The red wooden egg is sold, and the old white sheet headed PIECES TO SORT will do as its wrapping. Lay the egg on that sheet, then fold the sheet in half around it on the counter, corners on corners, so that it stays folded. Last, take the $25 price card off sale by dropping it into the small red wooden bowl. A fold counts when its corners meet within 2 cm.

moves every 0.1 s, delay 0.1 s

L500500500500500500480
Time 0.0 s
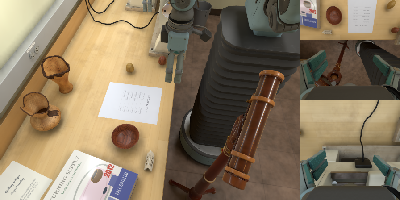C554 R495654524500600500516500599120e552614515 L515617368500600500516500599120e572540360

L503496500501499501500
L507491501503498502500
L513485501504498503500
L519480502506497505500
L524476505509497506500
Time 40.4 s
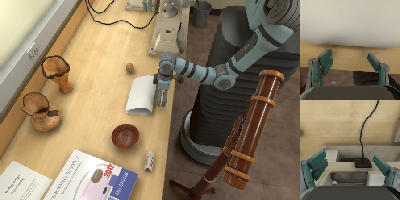C554 R495654524500600500516500599120e552614515 L509698402492600501507499600087e570657393

L492472484501503502500
L487475478502503503460
L482481476501502501475
L478487476500501498471
L475493477498501495500
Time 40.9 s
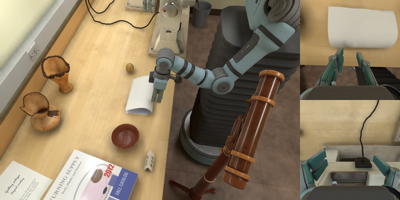C554 R495653524500600500516500599120e552614515 L501686391491600504511497599030e562650383

L474498480497500493484
L480505487497500494500
L488512493497500497500
L494515497
L498516499499500501500
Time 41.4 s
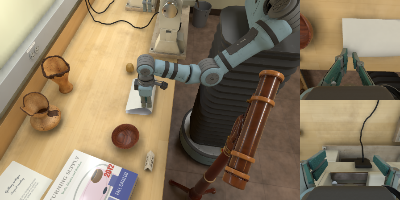C554 R495654524500600500516500599120e552614515 L491690384501600500511500599014e551641385

L500517500
L501517501
L501513501
L500508500
hold
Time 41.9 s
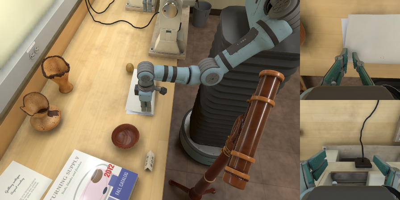C554 R495654524500600500516500599120e552614515 L491697384500600500511500599014e552642386

L500499500
L501493500
L501486500
L500481500
L500479500
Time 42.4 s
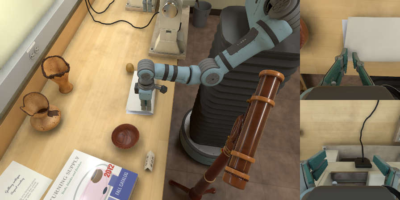C554 R495654524500600500516500599120e552614515 L492692384500600500511500599014e552641385

L500481500
L500485500
L500491500
hold
hold
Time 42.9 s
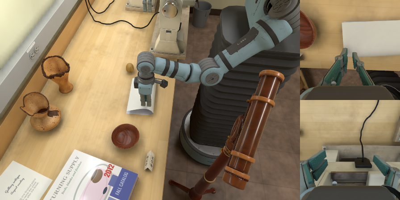C554 R495654524500600500516500599120e552614515 L492685384500600500511500599014e551640385

hold
hold
hold
hold
hold
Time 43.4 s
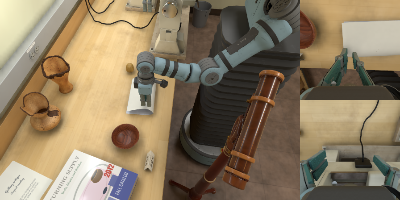C554 R495654524500600500516500599120e552614515 L492685384500600500511500599014e550640385

L500499502
L500500512
L500500524
L500501538
L499501550
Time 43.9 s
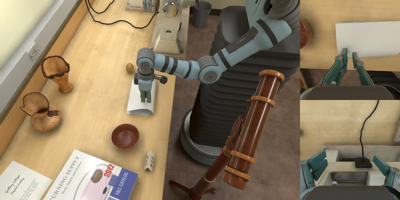C554 R495653524500600500516500599120e552614515 L491686394500600500511500599014e550641392

L499501554500499500500
L499500554
L499500553
L500501553
L500504551
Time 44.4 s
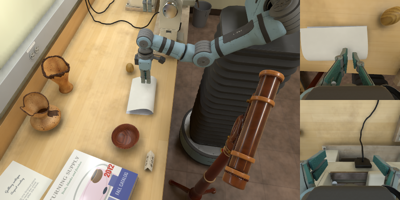C554 R495654524500600500516500599120e552614515 L491686424500600499510501599014e549639413

L501509546501499500500
L501517536
L501525523
L501526508
L499523495
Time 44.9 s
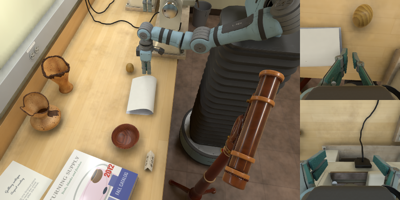C554 R495654525500600500516500599120e552614515 L492696441501600499510501600014e548634422

L498514486
L498506483
L498502483
L499500484
L499499484
